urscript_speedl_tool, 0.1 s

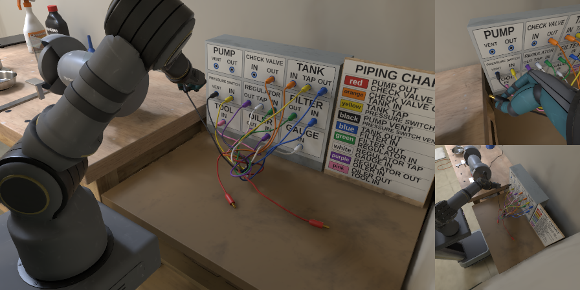R -86 345 883, -36 70 62, 93 21 30, 3, tips 15 27 104, 13 47 106, 5 37 53. Base. Camera 550, 0 51 86, 100 1 0

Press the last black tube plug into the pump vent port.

speedl(in_tool([0.074, 0.032, -0.005, -0.60, 0.19, 1.10]), a=5)
rq_move(255)
set_thumb([0.000, 0.000, 0.000])
set_index([0.000, 0.000, 0.000])
set_middle([0.000, 0.000, 0.000])
set_base([0.000, 0.000, 0.00])
